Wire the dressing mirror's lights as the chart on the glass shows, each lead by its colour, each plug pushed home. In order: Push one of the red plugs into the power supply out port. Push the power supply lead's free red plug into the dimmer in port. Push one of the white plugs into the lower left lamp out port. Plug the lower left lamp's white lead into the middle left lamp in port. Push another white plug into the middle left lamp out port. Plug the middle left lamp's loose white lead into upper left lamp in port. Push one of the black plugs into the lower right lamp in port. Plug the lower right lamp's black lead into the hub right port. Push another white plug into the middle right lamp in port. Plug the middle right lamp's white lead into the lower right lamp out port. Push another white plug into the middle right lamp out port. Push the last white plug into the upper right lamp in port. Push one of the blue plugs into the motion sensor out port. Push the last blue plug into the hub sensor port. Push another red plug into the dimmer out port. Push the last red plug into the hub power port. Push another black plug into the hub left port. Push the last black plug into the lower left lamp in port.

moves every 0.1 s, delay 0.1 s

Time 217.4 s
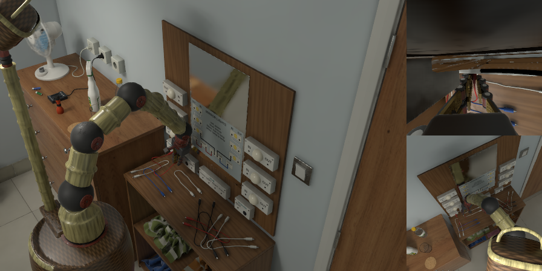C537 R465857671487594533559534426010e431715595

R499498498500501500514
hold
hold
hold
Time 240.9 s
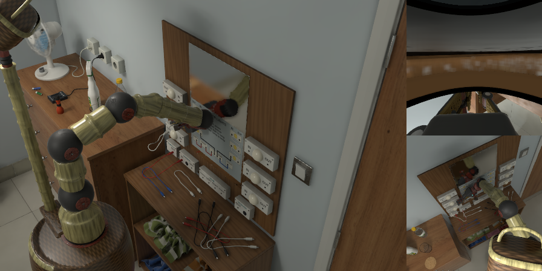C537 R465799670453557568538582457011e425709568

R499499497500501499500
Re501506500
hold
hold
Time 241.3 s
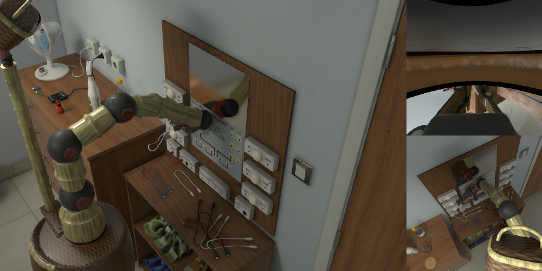C537 R465799670454557568538582457016e424709567

hold
R500497497
R504493488
R510490476
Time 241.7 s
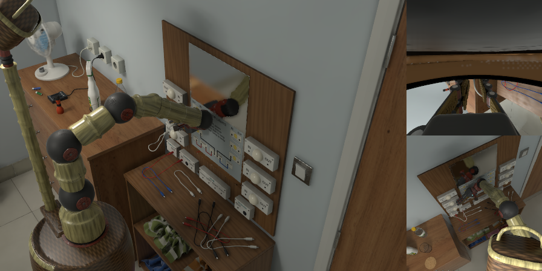C537 R465799669454557568538582457024e424709567

R518494463499499499500
R524502455498499497506
R528514454496498494500
R528524456494497491500
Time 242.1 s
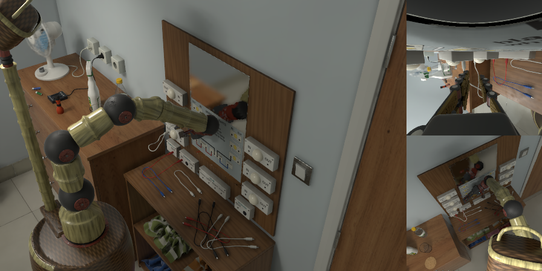C537 R474798653456560567541580456024e425707561

R527531459492497489500
R526533461491496487500
R526533462490495486500
R526532462489495486500
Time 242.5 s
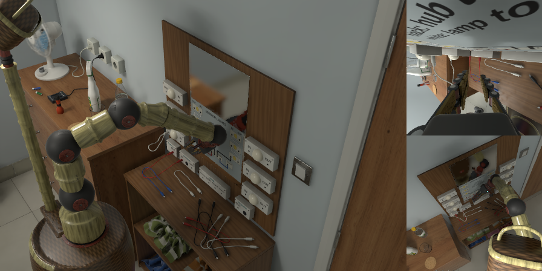C537 R485812636463573557555567450030e429708558

R526532462488495486500
R526532462488495485500
R525532462487494485500
R525531462486494486500
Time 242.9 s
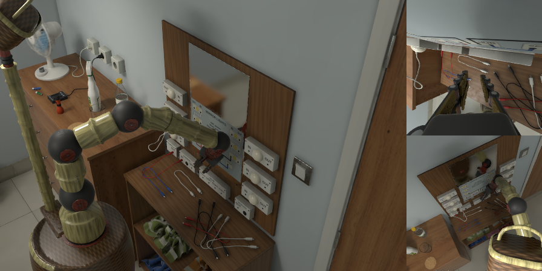C537 R497826620476587542571546446030e432710556

R526530463486494486500
R527531464486493486500
R527533464487493487500
R527533465487494488500
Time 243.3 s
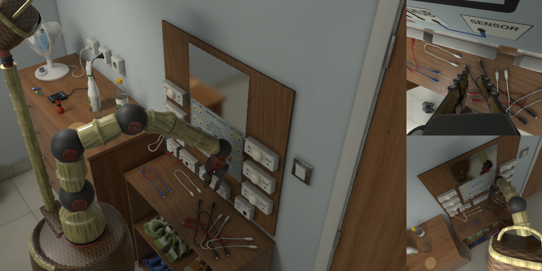C537 R508840604490597522582521447030e435713556

R526534467489495490500
R524534471491496491500
R518533476494497494500
R513528483496498496500
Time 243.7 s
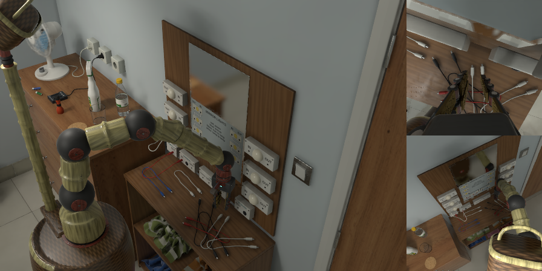C537 R519855591501600508587503451030e441720557

R508522490
R504517495
R501508498
hold
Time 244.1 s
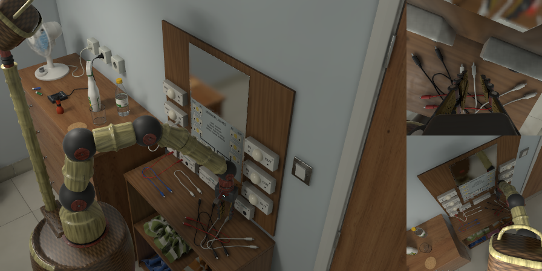C537 R523864587503600506588500452030e446726557

hold
hold
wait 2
R499499501
R498498501
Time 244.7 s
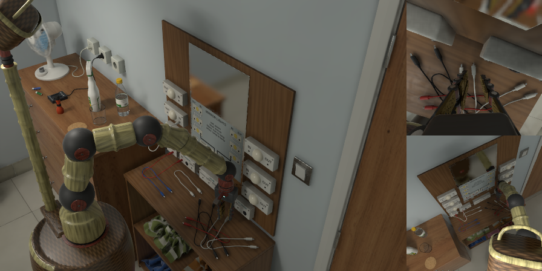C537 R523864587503600506588500452030e446726557

Re497511501
hold
hold
R499499500
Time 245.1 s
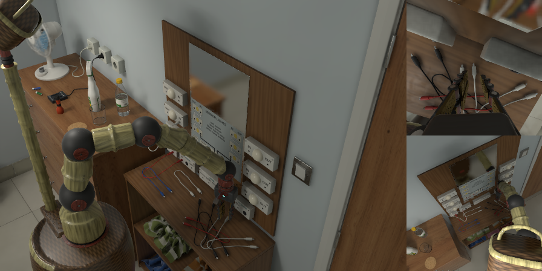C537 R523864587503600506588500452030e445727557

R499502500500500500492
R498507499
R498512499500499500500
R499514499
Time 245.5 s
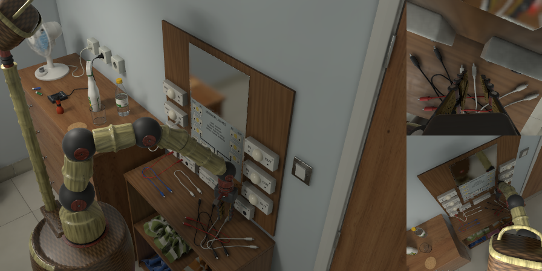C537 R522866587503600506588500452030e446728557

R499512499
R499509500
R499504500
Re501509501
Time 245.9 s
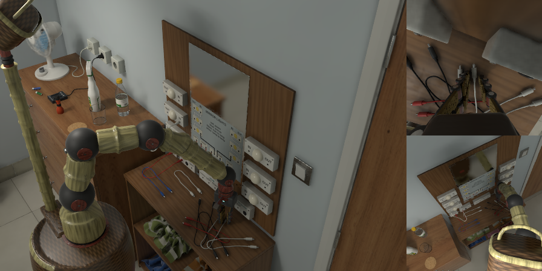C537 R522872587503600506588500453022e448731558

R499500500500500500478
hold
hold
hold
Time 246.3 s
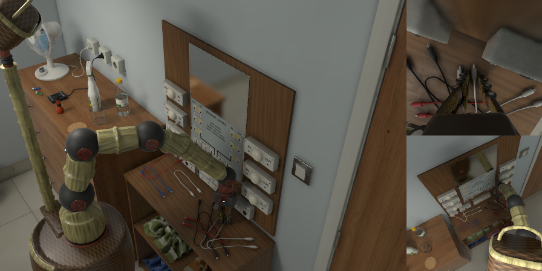C537 R523872587502600505588500453021e448732558

R499499499
hold
hold
hold
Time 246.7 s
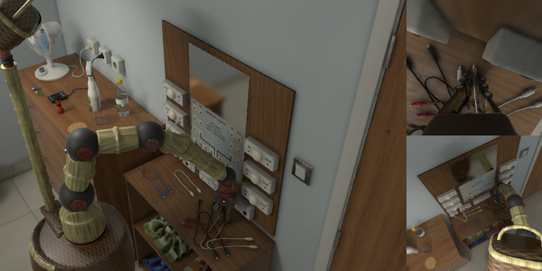C537 R522872587503600506588500453011e448732558

hold
hold
hold
hold
R496488501
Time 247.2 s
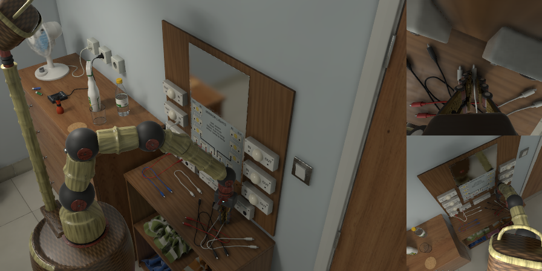C537 R522872587503600506588500453010e448732558

R492476503
R485462506
R478455509e475474499
R474449512e469474499
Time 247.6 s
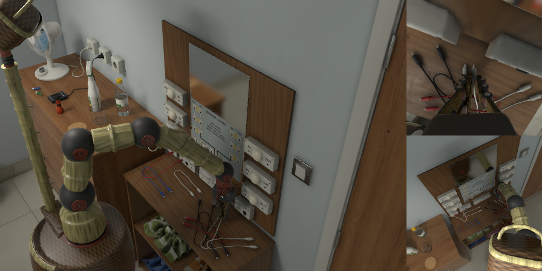C537 R519864588503600506588500453010e443726557

R472448514
R471448515
R470449516
R469449517
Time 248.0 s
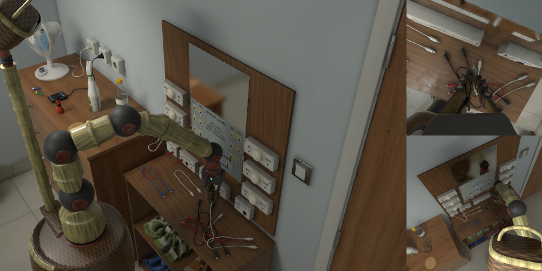C537 R508842594504600506588499453010e427713555

R468449517
R468450518
R467452520
R466454523
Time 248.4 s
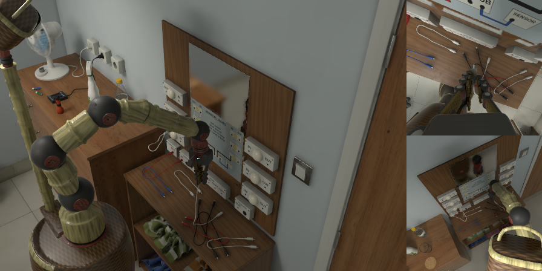C537 R494821601504600505588499453010e412701553

R466456526
R466458528498501500500
R466462530496502498500
R466468533493504494500e485495506
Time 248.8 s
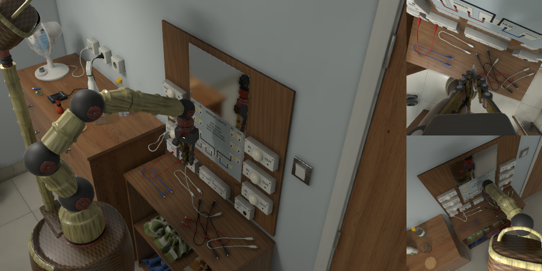C537 R480803612505600504588498452010e400695550

R467473535490506490500e489499512
R469479536488507487500e494501521
R471483538488508485500e498503530
R472489539488508485500e500508540
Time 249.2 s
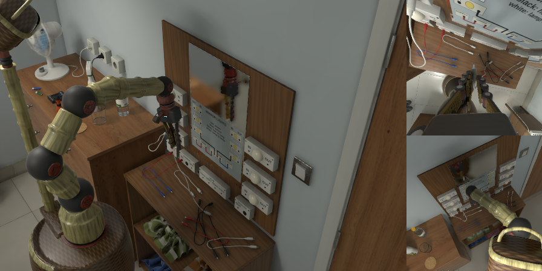C537 R465790629522597486580475446010e395693558

R473494540488508484500e501513549
R475499540488507484500e500519555
R475502541489507483500
R477506541490507483500
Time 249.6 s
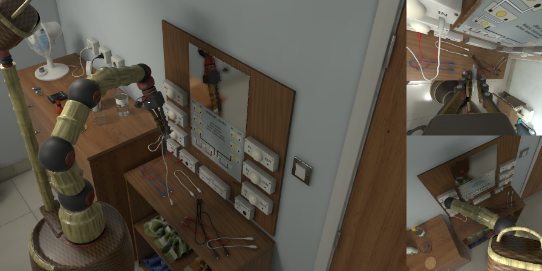C537 R455788645539587468567450445010e395698573

R478508541490506484500
R480510541491505486500
R481511542493503488500
R484513543496502492500
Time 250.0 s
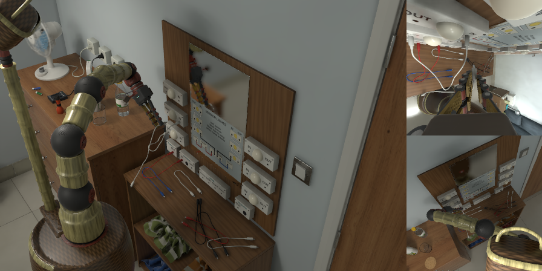C537 R445791665553570452547429448010e392711599

R487514544498501496500
R494513540
R500511534
R506507524
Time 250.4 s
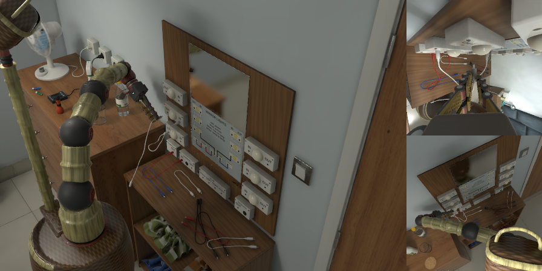C537 R440797684557563448540423450010e390727619

R509503516
R508500507
hold
hold
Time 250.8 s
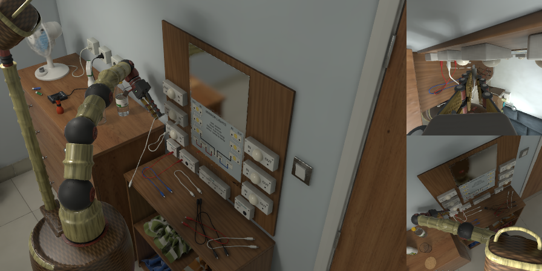C537 R442799693557563448540423450010e391734626

hold
hold
hold
R501499498
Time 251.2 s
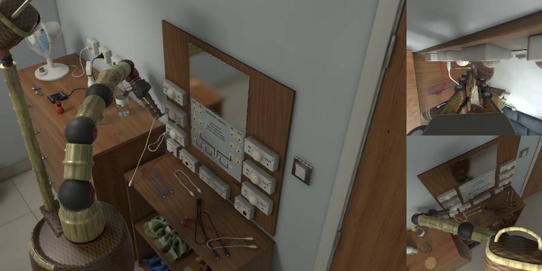C537 R442799693557563448540423450010e391734626

R501498497
hold
hold
R500498498
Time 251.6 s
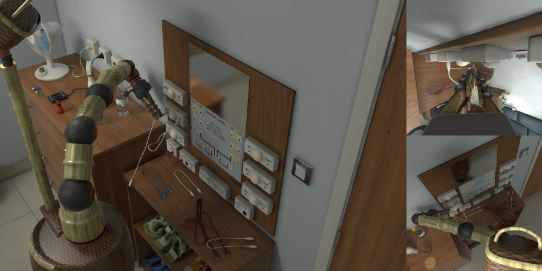C537 R443799693557563448540423450010e392734626

hold
R501498498
R502496498500499500500
R503494498
R502495499
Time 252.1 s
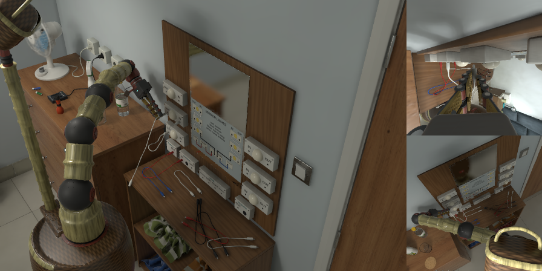C537 R443799693558563448541423451010e392734626

R501497499
R502498500
R503498501
R504498501
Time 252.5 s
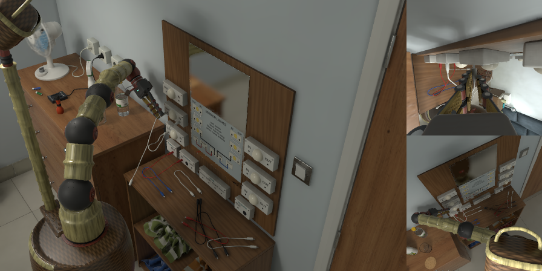C537 R444798693558563449541423451010e392734626

R504498501500499499500
R505498501
hold
R504498500
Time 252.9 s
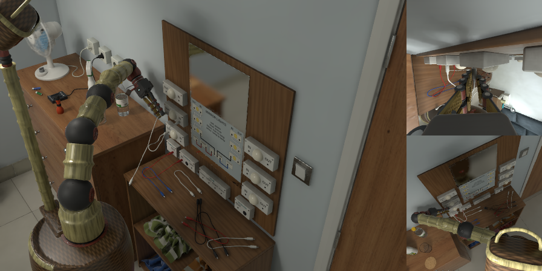C537 R445798694558563448541423451010e393735627

hold
hold
hold
hold
R504498500
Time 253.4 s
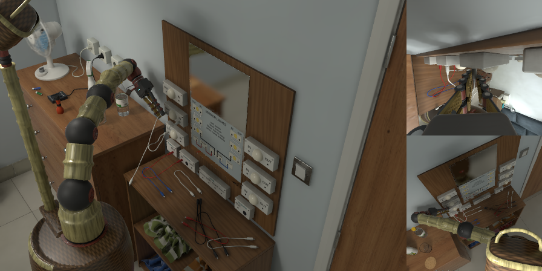C537 R445798694558563448541423451010e393735627

R505498501
R507498502
R508498503
R506498501501500499500
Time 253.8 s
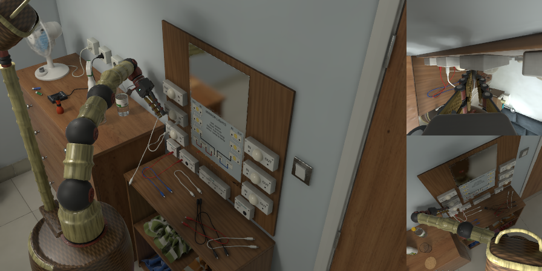C537 R446798695558563448541423451010e393736628

Re500511502
R505498500502499499500
Re501509503
hold
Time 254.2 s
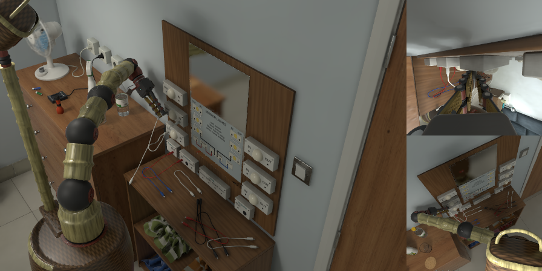C537 R446798695558563448541423451010e394737628

hold
R503498499
R501498498500500499500
R500498497
